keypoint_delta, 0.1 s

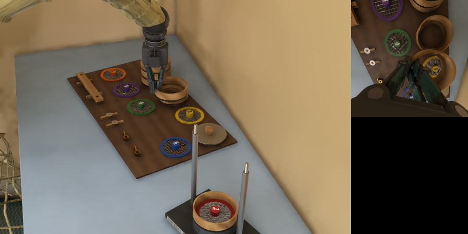R -65 822 1326, -1 100 1, 100 1 -1, 9. Base. Camera 942, 0 58 81, 100 0 0

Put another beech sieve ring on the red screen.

R498497444510501497491501500 B500500500
